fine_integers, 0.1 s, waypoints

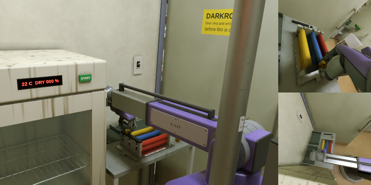R 706 29 113, 0 -1 -100, -57 -82 1, 21, tips 15 28 122, 24 63 123, 6 64 122, -8 30 66, -17 31 58. Base. Camera -357 568 652, 84 -47 -26, -48 -88 5
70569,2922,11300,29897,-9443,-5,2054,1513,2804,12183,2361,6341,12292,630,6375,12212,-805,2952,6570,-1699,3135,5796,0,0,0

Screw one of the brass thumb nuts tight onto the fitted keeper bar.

70548,2903,11353,29906,-9398,-72,603,1611,3483,11991,2272,5909,12180,620,6152,12150,-834,2921,6336,-1631,3138,5808,-18,9,-1
